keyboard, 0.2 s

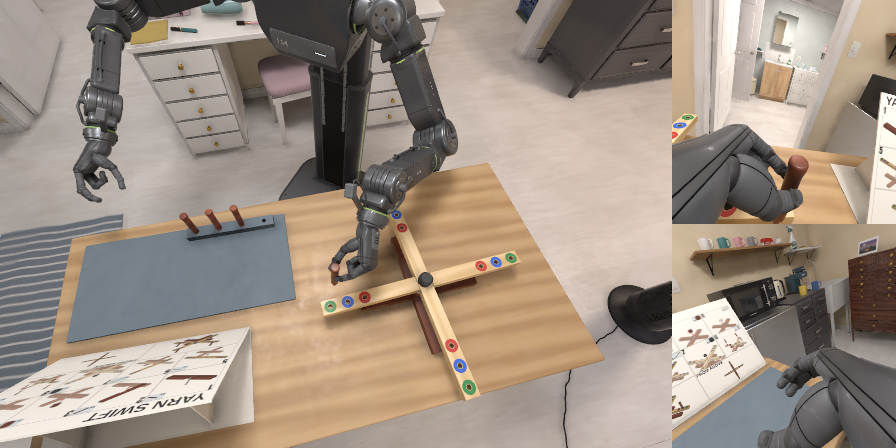R -518 595 411, 51 58 -64, -79 0 -62, 44, tips 12 11 104, 20 68 105, 5 68 105, -8 34 55, -17 33 50. L 7 589 214, -74 58 -35, -43 -1 90, 5, tips 13 -27 104, 13 -50 105, 6 -38 52, -9 -35 47, -18 -36 43. Base. Camera 767, 1 88 48, 100 -1 0

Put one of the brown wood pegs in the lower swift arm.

L> d13 f13 s14 q2 x5
